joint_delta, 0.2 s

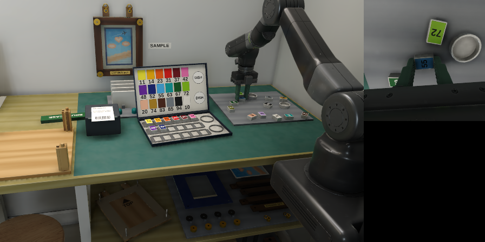R joints -2 71 46 0 63 -3, 754 -40 828, 0 0 -100, 10 -100 0, 33. Torso joints 487. Base. Camera -512 598 1382, 86 -25 -45, -25 -97 5

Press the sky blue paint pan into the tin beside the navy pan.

R500495501500504500467 B500500500
